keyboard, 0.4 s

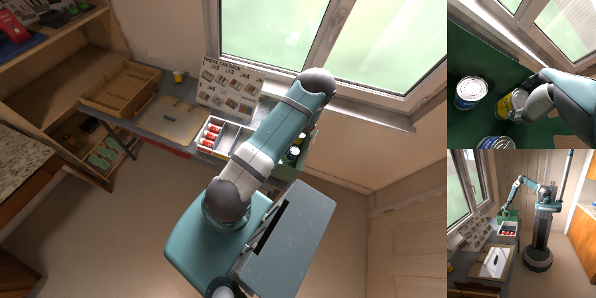R 418 820 604, 0 100 0, 68 0 73, 46, tips 15 16 125, 21 77 126, 4 77 126. Base. Head -52 58. Camera 1742, 0 85 53, 100 0 0

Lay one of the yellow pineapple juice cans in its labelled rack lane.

> a1 r92 x15 thumb -1 -11 5 index 0 6 3 middle -1 4 1
